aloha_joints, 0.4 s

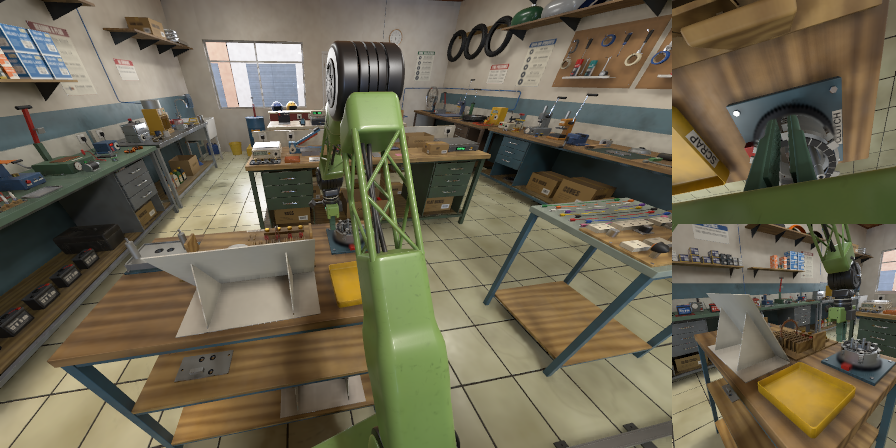R joints 9 32 105 -4 43 -84, 799 -135 69, -1 -5 -100, 98 -22 0, 12. Torso joints 540. Base. Head -22 32. Camera 23 161 623, 78 -31 -54, -37 -93 0
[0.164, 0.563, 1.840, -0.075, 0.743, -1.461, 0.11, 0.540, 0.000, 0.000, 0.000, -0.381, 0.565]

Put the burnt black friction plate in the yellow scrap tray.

[0.164, 0.548, 1.826, -0.073, 0.771, -1.463, 0.00, 0.540, 0.000, 0.000, 0.000, -0.381, 0.565]
